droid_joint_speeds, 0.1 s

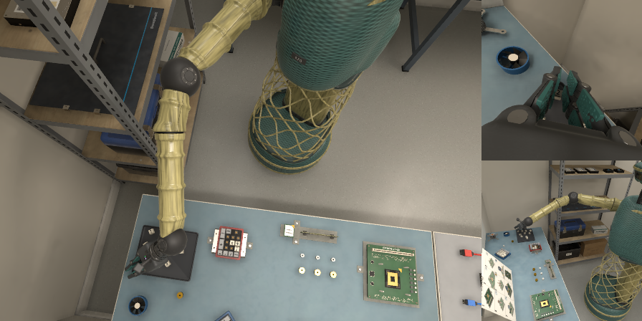R joints 97 -2 46 48 70 52 94, 1114 2 52, 70 -29 -65, -38 -92 0, 14. Torso joints 635. Base. Camera 874 268 1109, -26 -21 -94, -62 78 0

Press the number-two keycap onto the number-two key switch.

[0.39, 0.07, -0.21, 0.63, 0.03, -0.16, 0.20, 1.00, -0.009, 0.000, 0.000, 0.00]
